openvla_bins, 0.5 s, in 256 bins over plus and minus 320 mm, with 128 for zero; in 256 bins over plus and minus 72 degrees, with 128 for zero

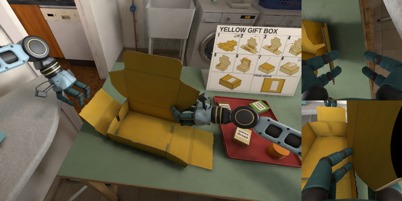R 93 41 534, -84 -5 53, 40 -71 58, 0, tips 19 -4 129, 19 8 130, -19 6 130, -19 -6 131. L -271 8 542, 36 72 59, -87 4 49, 42, tips 19 29 113, 19 -29 114, -19 -28 114, -19 29 114. Base. Head 2 47. Camera 492, 0 -68 -73

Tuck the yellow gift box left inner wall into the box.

128 128 128 129 129 128 0 128 128 128 128 128 128 128 128 128 128 128 128 127 128 129 127 128 128 95 128 128 128 128 128 128 128 128 128 128 128 128 128 128 128 128 128
